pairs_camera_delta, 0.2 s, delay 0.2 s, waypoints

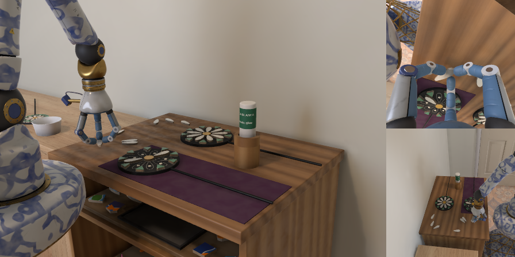R -258 37 1067, 2 95 31, 72 -23 66, 17, tips 0 -19 133, 13 7 132, -13 9 133. Base. Camera 391, -3 -95 -31

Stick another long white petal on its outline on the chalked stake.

position x=+95 y=-5 z=-21 rotation rx=+0.1 ry=+12.4 rz=+3.9 grip=-14 thumb thumb_x=+0 thumb_y=+2 thumb_z=+0 index index_x=-1 index_y=-1 index_z=-1 middle middle_x=+2 middle_y=-3 middle_z=-2 | base forward=+0 left=+0 turn_left=+0.0
